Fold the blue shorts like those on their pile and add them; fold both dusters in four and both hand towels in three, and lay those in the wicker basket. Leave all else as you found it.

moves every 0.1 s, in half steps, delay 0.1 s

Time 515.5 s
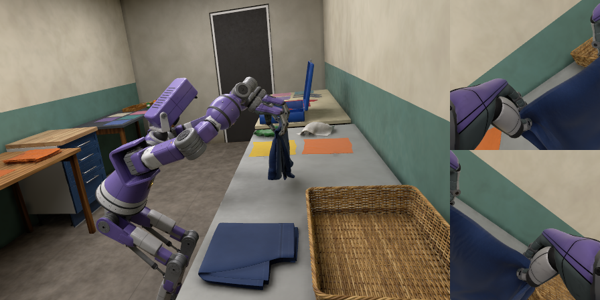C517 R548582566519598496596480480004t518540623i521560626m504558625r487553622e461576534 L558582615519598496404520519004t516459622i521439625m504440625r488443623e491580676

hold
hold
hold
hold
hold
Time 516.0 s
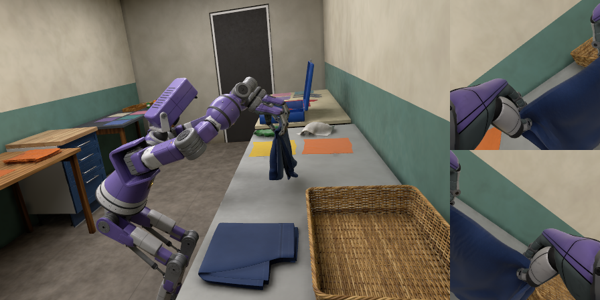C517 R548582566519598496596480480004t518540623i521560626m504558625r487553622e461576534 L558582615519598496404520519004t516459622i521439625m504440625r488443623e491580676

hold
hold
hold
hold
hold
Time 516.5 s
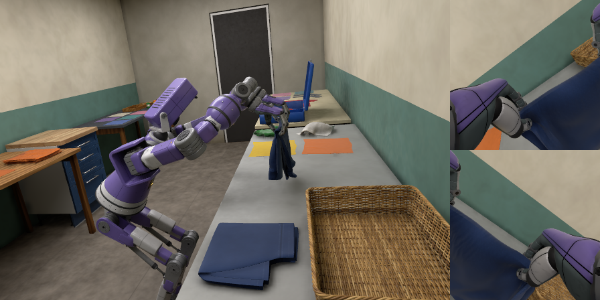C517 R548582566519598496596480480004t518540623i521560626m504558625r487553622e461576534 L558582615519598496404520519004t516459622i521439625m504440625r488443623e491580676

hold
hold
hold
hold
hold
